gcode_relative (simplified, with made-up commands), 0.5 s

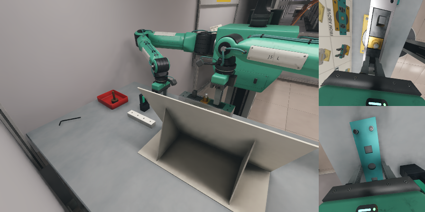R 390 -334 15, 0 -1 -100, 100 0 0, 58. L 435 -16 149, 0 0 -100, -100 0 0, 16. Base. Camera 992 121 474, -66 -51 -55, -60 80 -2

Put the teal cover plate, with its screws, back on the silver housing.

T1 G91 G1 X0.0 Y0.0 Z0.0 A0.0 B0.0 C0.0 S47.6
T2 G91 G1 X-0.5 Y0.5 Z-3.7 A0.0 B0.0 C0.0 S34.0
